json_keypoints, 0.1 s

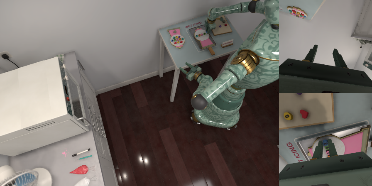R 469 -226 41, 0 0 -100, -86 51 0, 19. L 365 279 171, 97 -13 -19, 13 99 0, 52. Base. Camera 0 1020 1428, 34 -26 -91, -73 -68 -8
{"right": {"points": [469.6, -225.7, 161.2, 486.0, -235.9, 41.2, 452.8, -216.4, 41.2]}, "left": {"points": [248.4, 293.7, 194.6, 369.8, 314.1, 171.3, 360.5, 242.9, 171.2]}, "base": [0.0, 0.0, 0.000]}

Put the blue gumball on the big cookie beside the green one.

{"right": {"points": [468.5, -225.7, 151.8, 483.7, -235.3, 31.8, 452.8, -217.1, 31.8]}, "left": {"points": [248.3, 293.6, 194.7, 369.7, 314.1, 171.4, 360.4, 242.8, 171.4]}, "base": [0.1, 0.0, 0.000]}
